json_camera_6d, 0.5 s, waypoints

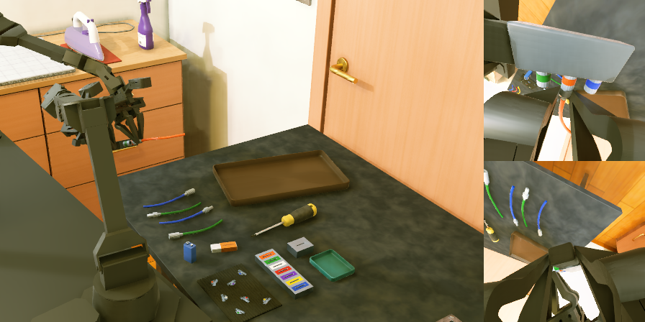R -344 -40 1661, 49 57 66, -84 13 52, 28. L -273 -60 1701, 47 88 -2, 46 -23 86, 13. Camera 1751, 2 -87 -49
{"right": {"position": [-0.344, -0.040, 1.661], "rotation": [-0.213, 0.809, -0.548, -0.844, 0.130, 0.520], "gripper": 0.028}, "left": {"position": [-0.273, -0.060, 1.701], "rotation": [-0.753, 0.411, 0.514, 0.461, -0.227, 0.858], "gripper": 0.013}}

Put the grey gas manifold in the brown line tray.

{"right": {"position": [-0.344, -0.040, 1.661], "rotation": [-0.212, 0.809, -0.548, -0.845, 0.130, 0.519], "gripper": 0.017}, "left": {"position": [-0.273, -0.061, 1.704], "rotation": [-0.809, 0.424, 0.408, 0.480, 0.075, 0.874], "gripper": 0.003}}
